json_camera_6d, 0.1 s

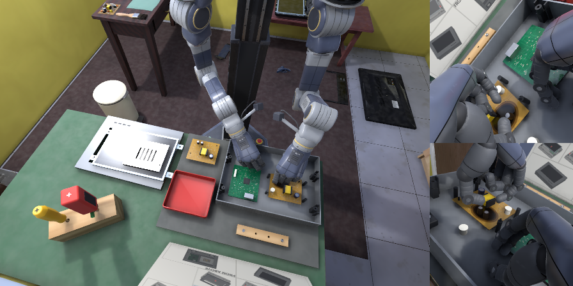R 161 68 785, 45 52 72, 20 73 -65, 15, tips 15 32 124, 24 62 125, 6 62 125, -10 40 66, -22 39 60. L 221 104 730, 3 47 88, 53 -75 39, 11, tips 17 -29 107, 18 -66 108, 7 -44 74, -10 -41 66, -22 -39 60. Base. Camera 1576, 1 -52 -86
{"right": {"position": [0.161, 0.068, 0.785], "rotation": [0.870, -0.437, -0.228, 0.196, 0.732, -0.652], "gripper": 0.015, "thumb": [0.015, 0.032, 0.124], "index": [0.024, 0.062, 0.125], "middle": [0.006, 0.062, 0.125], "ring": [-0.010, 0.040, 0.066], "little": [-0.022, 0.039, 0.060]}, "left": {"position": [0.221, 0.104, 0.730], "rotation": [-0.846, -0.459, 0.272, 0.533, -0.751, 0.389], "gripper": 0.011, "thumb": [0.017, -0.029, 0.107], "index": [0.018, -0.066, 0.108], "middle": [0.007, -0.044, 0.074], "ring": [-0.010, -0.041, 0.066], "little": [-0.022, -0.039, 0.060]}, "base": [0.000, 0.000, 0.000]}

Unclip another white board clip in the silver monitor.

{"right": {"position": [0.161, 0.073, 0.793], "rotation": [0.874, -0.433, -0.222, 0.201, 0.736, -0.646], "gripper": 0.029, "thumb": [0.005, 0.018, 0.126], "index": [0.024, 0.062, 0.126], "middle": [0.006, 0.062, 0.126], "ring": [-0.010, 0.040, 0.066], "little": [-0.021, 0.039, 0.060]}, "left": {"position": [0.210, 0.123, 0.717], "rotation": [-0.915, -0.346, 0.208, 0.403, -0.797, 0.450], "gripper": 0.011, "thumb": [0.017, -0.029, 0.107], "index": [0.018, -0.065, 0.108], "middle": [0.007, -0.044, 0.074], "ring": [-0.010, -0.040, 0.065], "little": [-0.021, -0.039, 0.059]}, "base": [0.000, 0.000, 0.000]}
